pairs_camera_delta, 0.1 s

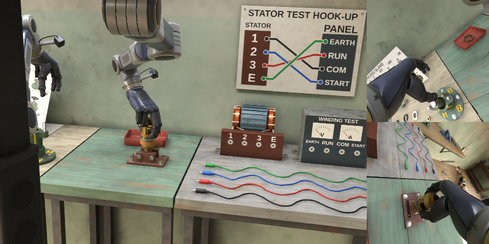R -114 32 1442, -3 96 28, 65 23 -72, 42, tips 15 18 124, 24 75 125, 6 74 125, -10 43 57, -22 42 52. L -433 -104 1443, -3 96 28, -19 27 -94, 68, tips 15 -5 124, 24 -88 126, 6 -88 125, -10 -40 66, -22 -39 60. Base. Camera 548, 3 -96 -28

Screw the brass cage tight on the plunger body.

R: position x=+1 y=-1 z=+1 rotation rx=+0.2 ry=-1.9 rz=-0.8 grip=+1 thumb thumb_x=+0 thumb_y=-2 thumb_z=+0 index index_x=-1 index_y=+1 index_z=+0 middle middle_x=+0 middle_y=+2 middle_z=+0 ring ring_x=+0 ring_y=+0 ring_z=-1 little little_x=+0 little_y=+0 little_z=-1 | L: position x=+0 y=+0 z=+0 grip=-1 thumb thumb_x=+0 thumb_y=+1 thumb_z=+0 index index_x=+0 index_y=-1 index_z=+0 middle middle_x=+0 middle_y=+0 middle_z=+0 ring ring_x=+0 ring_y=+0 ring_z=+0 little little_x=+0 little_y=+0 little_z=+0 | base forward=+0 left=+0 turn_left=+0.0
